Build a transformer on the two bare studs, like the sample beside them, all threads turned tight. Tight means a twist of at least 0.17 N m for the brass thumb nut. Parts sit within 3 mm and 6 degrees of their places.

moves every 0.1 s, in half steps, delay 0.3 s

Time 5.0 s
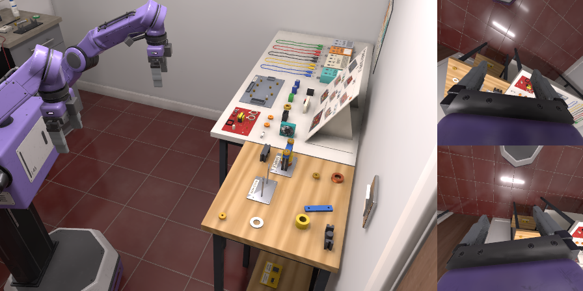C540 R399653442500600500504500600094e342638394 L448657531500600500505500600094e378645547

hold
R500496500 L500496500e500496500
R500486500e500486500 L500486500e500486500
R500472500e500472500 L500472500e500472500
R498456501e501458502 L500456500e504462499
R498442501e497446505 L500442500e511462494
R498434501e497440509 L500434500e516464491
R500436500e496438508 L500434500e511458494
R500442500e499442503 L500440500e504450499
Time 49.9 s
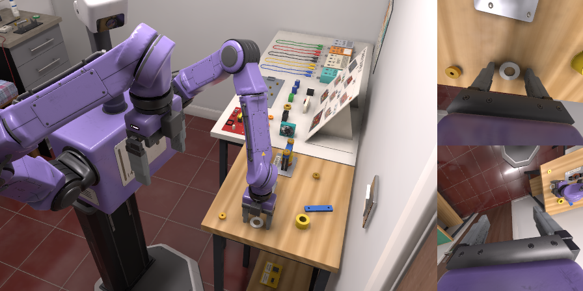C540 R472617377500600500552500586094e399601362 L529736437500600500593500463065e513614484

L500496500500500500490
L501480502500500500490
L502456506
L504424511
L503398516
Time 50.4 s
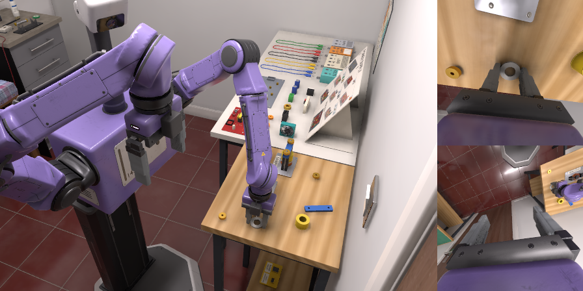C540 R472617377500600500552500586094e399601362 L529736437500600500593500463042e513614484

L506382525
L509382535
L513398555
L519420574
L525450599
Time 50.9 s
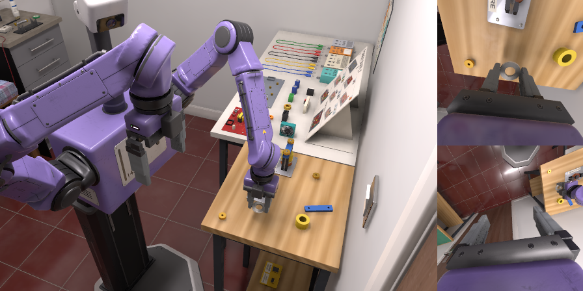C540 R472617377500600500552500586094e399601362 L530717440501600500593499463042e508605495

L530474614501498502500e489494609
L531492616
L527506605
L522526581
L513546555
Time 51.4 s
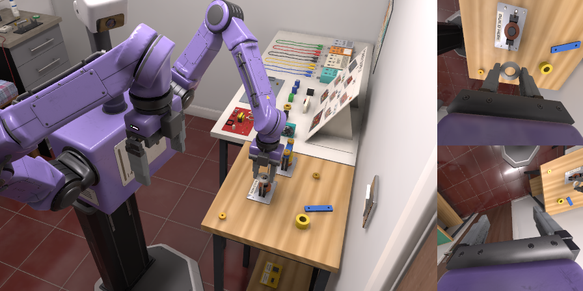C540 R472617377500600500552500586094e399601362 L534703458500600499593500464042e503599516

L507574529
L504592511
L501588504
L500568500
L500542500
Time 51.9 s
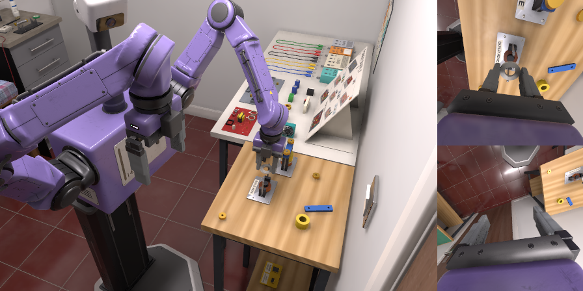C540 R472617377500600500552500586094e399601362 L538712472499600500593500464042e504601527

L498522501
hold
L500502500
hold
hold
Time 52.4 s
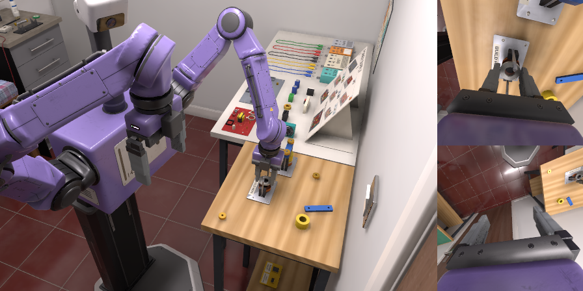C540 R472617377500600500552500586094e399601362 L538724472500600500593500464042e511605520

hold
L501504497
L501506497
L501510497
L500512500
L500514500e508510499
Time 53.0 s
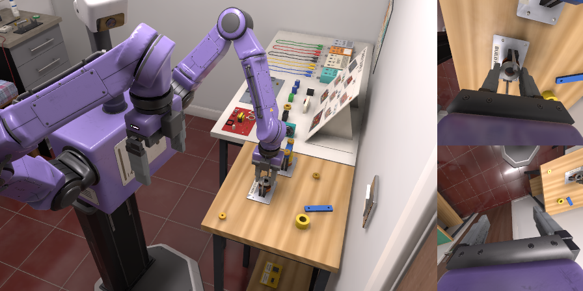C540 R472617377500600500552500586094e399601362 L538724472500600500593500464042e511605519

L501514502e508510499
L500514500
L500512500
hold
hold
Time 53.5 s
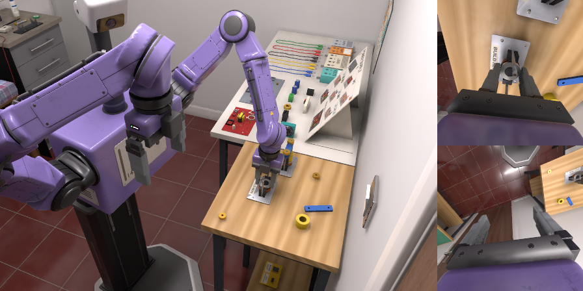C540 R472617377500600500552500586094e399601362 L538727472500600500593500464042e512607518

L500500500
hold
hold
hold
hold
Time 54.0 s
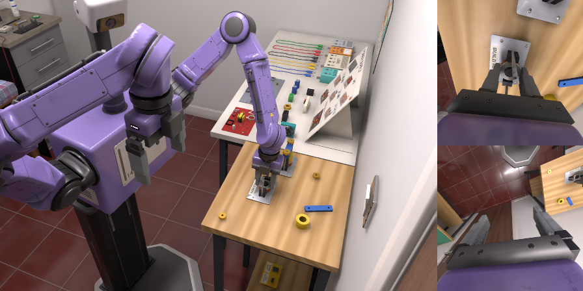C540 R472617377500600500552500586094e399601362 L538728472500600500593500464042e513607518

hold
L500500500500500500511
hold
hold
hold
L498496501
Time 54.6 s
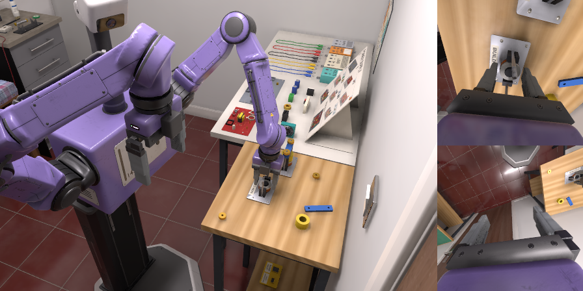C540 R472617377500600500552500586094e399601362 L538728472500600500593500464053e513608518

L498480501
L500456500
L500428500
L503408497500502500512
L508410487
L521424472
L537450450
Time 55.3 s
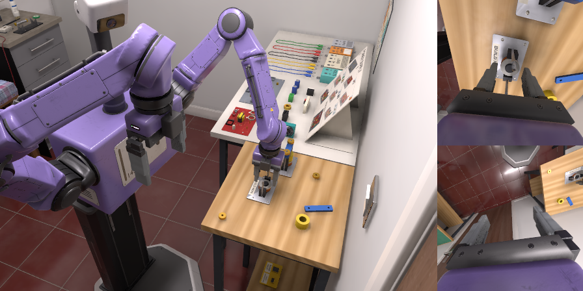C540 R472617377500600500552500586094e399601362 L538722472500600500593500464053e510605521

L551472429
L562496413
L566514405
L568532403
L566544405
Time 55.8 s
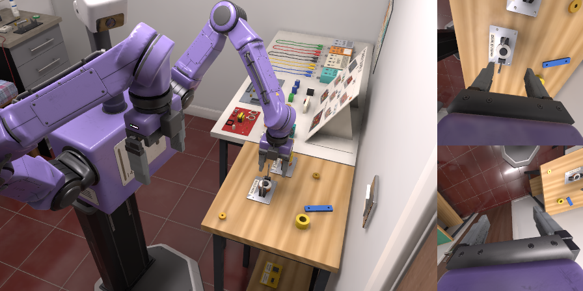C540 R472616377500600500552500586094e399601362 L542708467500600500593500463065e507603522

L564552410
L558552418
L544544435
L532532454
L517518476
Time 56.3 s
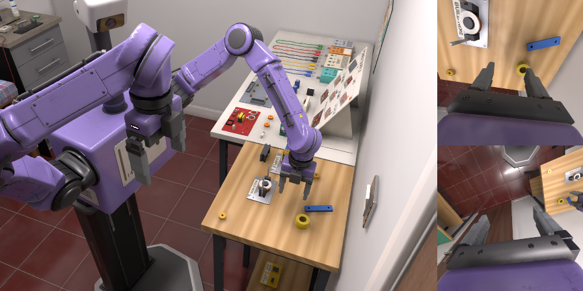C540 R472617377500600500552500586094e399601362 L558713445499600501593501463065e518613502

hold
hold
hold
hold
L500516500
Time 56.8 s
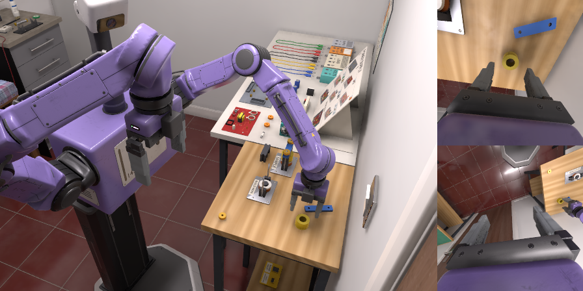C540 R472617377500600500552500586094e399601362 L564720435499600500593501463065e522621493

L501534502e511518496
L501554502e515528493
L503562501499500498500e516532491
L500560500
L500550500
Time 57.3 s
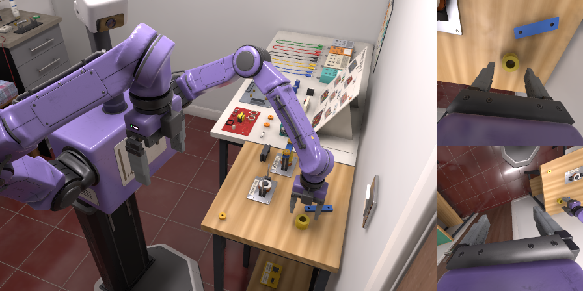C540 R472617377500600500552500586094e399601362 L564722435500600500593500463065e523622492

L500530500
hold
hold
hold
L500498500500500500460
